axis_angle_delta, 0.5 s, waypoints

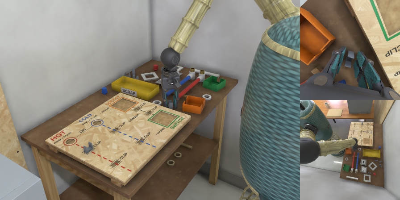R 599 -235 28, 0 -1 -100, 78 63 -1, 34. Base. Camera 10 809 739, 48 -72 -50, -84 -54 -3

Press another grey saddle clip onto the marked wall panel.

position: 0.0 0.0 0.0; rotation: 0.05 -0.09 -0.99 0.5; gripper: 0.2
base: 0.0 0.0 0.0
